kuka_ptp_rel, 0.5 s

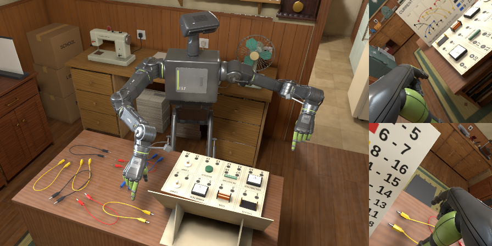R joints 83 19 -78 56 48 -73 57, 697 -163 933, 0 -1 -100, 95 -30 0, 63, tips 15 -8 124, 15 96 125, 6 44 75, -10 40 66, -21 39 60. L joints -17 70 42 101 89 -82 -24, 381 504 968, 0 -1 -100, -92 39 0, 72, tips 15 12 123, 15 -106 124, 6 -44 74, -10 -40 66, -22 -39 60. Torso joints 382. Base. Camera 1494 65 1827, -81 -6 -58, -8 100 1

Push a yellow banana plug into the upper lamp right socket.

R: PTP_REL {A1 -8.79, A2 -2.49, A3 -1.13, A4 -4.94, A5 -5.78, A6 9.28, A7 2.69}
R: GRIP(28.9)
R: SET_thumb({thumb_x 0.3, thumb_y 17.4, thumb_z -16.3})
R: SET_index({index_x 1.6, index_y -18.1, index_z -15.8})
L: PTP_REL {A1 -0.02, A2 -0.06, A3 0.10, A4 0.05, A5 -0.03, A6 -0.07, A7 0.00}
